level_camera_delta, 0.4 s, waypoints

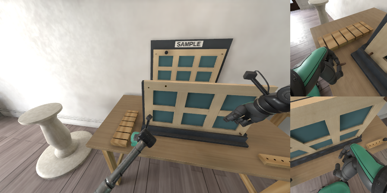R 342 313 319, -59 80 12, 69 42 60, 8, tips 18 30 106, 18 63 108, 7 43 74, -10 40 66, -21 39 60. L -28 541 403, 32 85 41, 92 -18 -34, 0, tips 18 -36 106, 19 -53 108, 6 -44 67, -10 -42 59, -21 -41 54. Base. Head 10 24. Camera 1344, -1 50 87, 100 2 0

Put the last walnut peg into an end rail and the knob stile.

R499500500500500500501t500500500i500500500m500500500r500500500l500500500 L476437500482511456500t500497499i501503498m500500500r500500500l500500500 E499500
